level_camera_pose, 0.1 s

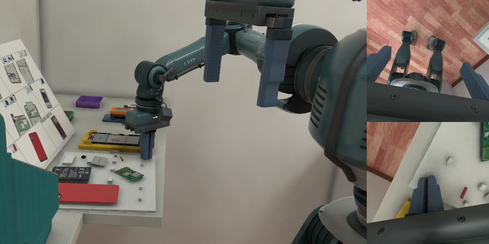R -64 402 935, 0 100 0, -70 0 -72, 2. L 73 99 468, 0 100 0, -45 0 90, 110. Camera 421, 2 31 95, 100 -8 0
R484601484500600500430500428002 L518525367500600500455500590110

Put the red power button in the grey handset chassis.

R484599484500600500427500431000
